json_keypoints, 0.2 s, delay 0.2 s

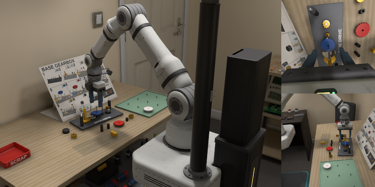R 639 -106 855, 0 0 -100, -99 15 0, 63. Base. Camera -466 941 1511, 57 -73 -37, -79 -61 0
{"arm": {"points": [639.1, -106.3, 975.3, 679.8, -112.2, 855.3, 598.1, -100.0, 855.4]}, "base": [0.0, 0.0, 0.000]}

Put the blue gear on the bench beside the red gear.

{"arm": {"points": [638.6, -106.2, 924.2, 679.1, -112.0, 804.0, 597.4, -99.8, 804.3]}, "base": [0.2, 0.0, 0.000]}
